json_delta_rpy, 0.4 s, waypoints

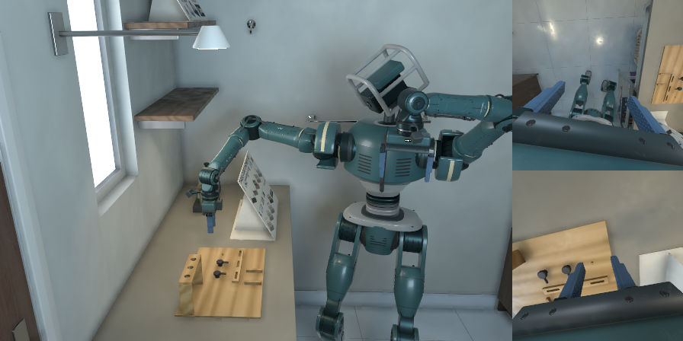R 265 -611 919, 0 -1 -100, -96 -28 0, 46. L 413 69 1260, 0 0 -100, 0 -100 0, 110. Base. Camera 1618 56 1683, -89 -32 -34, -33 94 -1

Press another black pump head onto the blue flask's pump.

{"right": {"position": {"x": -1.0, "y": -0.5, "z": -0.2}, "rotation": {"roll": 0.1, "pitch": -0.1, "yaw": 0.0}}, "left": {"position": {"x": -1.3, "y": -0.8, "z": 0.6}, "rotation": {"roll": 0.1, "pitch": -0.1, "yaw": 0.0}}, "base": {"forward": 8.7, "left": 4.3, "turn_left": 0.0}}
